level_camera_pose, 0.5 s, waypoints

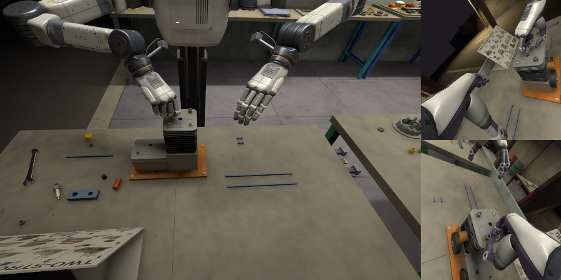R -117 408 495, 2 100 0, 76 -2 -65, 8, tips 18 31 106, 18 63 108, 7 43 72, -10 40 62, -21 39 57. L 133 353 461, -11 98 -13, 64 18 75, 96, tips 15 19 119, 21 -112 121, 4 -112 122, -12 -113 118, -28 -111 98. Base. Camera 626, 3 72 69, 100 -5 0
R471602374502600500576498435008t500500500i500500500m500500500r500500500l500500500 L533588365489598487564518575096t500500500i500500500m500500500r500500500l500500500 B500500500

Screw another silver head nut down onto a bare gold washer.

R476602377500600500576500435007m500500502r500500504l500500502
